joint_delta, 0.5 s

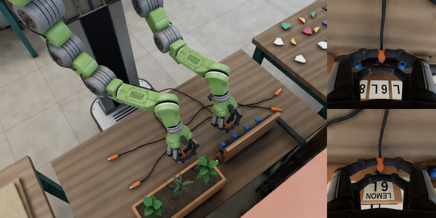R joints -24 8 29 70 19 -98 -37, 617 -10 751, 47 0 -88, 0 100 0, 8, tips 18 -14 130, 18 10 130, -18 5 128, -18 -6 128. L joints 1 -7 47 67 152 95 60, 617 206 751, 47 -1 -88, 1 100 0, 8, tips 19 11 130, 18 -12 130, -18 -5 130, -18 5 130. Torso joints 606. Base. Camera 883 -239 1703, -45 25 -86, 56 82 -5

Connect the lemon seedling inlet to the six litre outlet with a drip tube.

R515524482475496528472492t500509496i499485490m500491495r500509494 L494523483483508477510492t500491495i501514491m500514491r500487491 B500500500
